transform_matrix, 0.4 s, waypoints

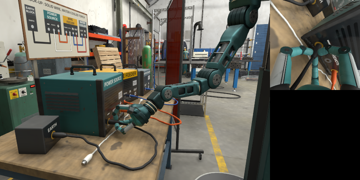R 619 365 47, 91 2 -41, 22 -86 46, 15, tips 0 -15 136, 15 9 134, -14 8 137. Base. Camera 351 1006 344, 26 -94 -22, -96 -27 -1
matrix: 0.342 0.223 0.913 0.619 0.509 -0.861 0.020 0.365 0.790 0.457 -0.408 0.047; gripper: 0.015; thumb: 0.000 -0.015 0.136; index: 0.015 0.009 0.134; middle: -0.014 0.008 0.137
base: 0.000 0.000 0.000

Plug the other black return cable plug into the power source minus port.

matrix: 0.345 0.224 0.912 0.621 0.509 -0.861 0.019 0.364 0.789 0.457 -0.411 0.047; gripper: 0.001; thumb: 0.000 -0.016 0.136; index: 0.015 0.009 0.135; middle: -0.015 0.008 0.137
base: 0.000 0.000 0.001
